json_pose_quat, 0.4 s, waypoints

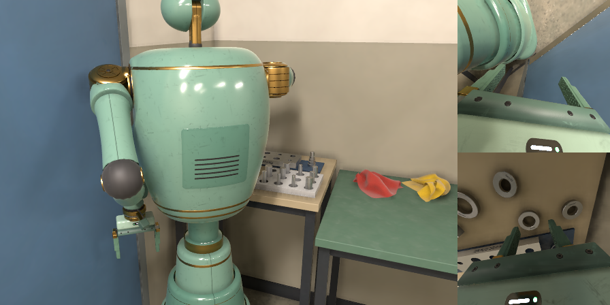R 484 -219 915, 9 -6 -99, 64 77 1, 58. L 33 205 775, 0 0 -100, 0 100 0, 110. Base. Camera -1053 256 1448, 90 -29 -31, -31 -95 0
{"right": {"position": [0.484, -0.219, 0.915], "rotation": [0.051, 0.340, 0.939, -0.016], "gripper": 0.058}, "left": {"position": [0.033, 0.205, 0.775], "rotation": [0.002, -0.001, -1.000, 0.000], "gripper": 0.110}, "base": [0.000, 0.000, 0.000]}

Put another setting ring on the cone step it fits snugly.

{"right": {"position": [0.402, -0.193, 0.892], "rotation": [0.047, 0.340, 0.939, -0.016]}}
